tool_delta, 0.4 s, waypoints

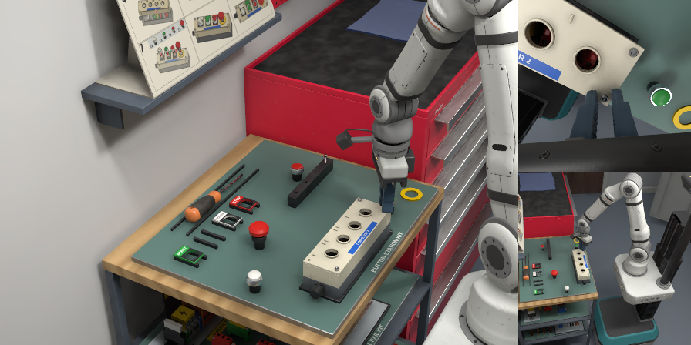R 221 911 1290, 0 100 1, -6 -1 100, 14. Base. Camera 1799, -2 54 84, 100 3 0

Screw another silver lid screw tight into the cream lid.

R500500500500500396500 B500500500
